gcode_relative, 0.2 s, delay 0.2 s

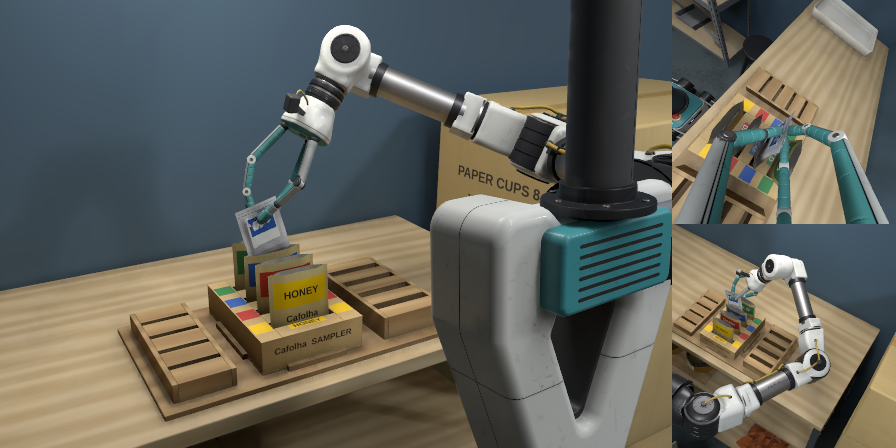R 587 40 205, -2 57 -82, 100 5 1, 4, tips 0 -9 199, 7 4 199, -7 4 199. Camera -317 448 538, 81 -49 -33, -52 -85 0

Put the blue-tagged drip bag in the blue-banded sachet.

G91 G1 X-1.1 Y-6.7 Z-9.3 A3.5 B-0.2 C0.0 S3.0
